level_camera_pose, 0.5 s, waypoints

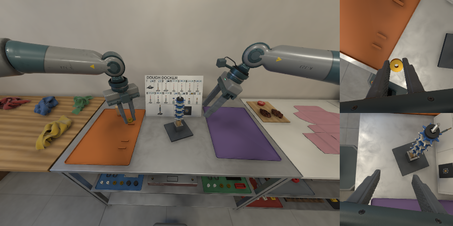R 170 330 426, -42 91 7, 15 0 99, 74. L -196 384 413, 0 100 0, 81 0 58, 29. Base. Head 1 40. Camera 588, 0 64 77, 100 0 0
R542583356458591507515500599074 L451596353500600500581500558029 B500500500 E500500

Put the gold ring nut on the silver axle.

R543583356 L490575368500600501529499596021 E501500
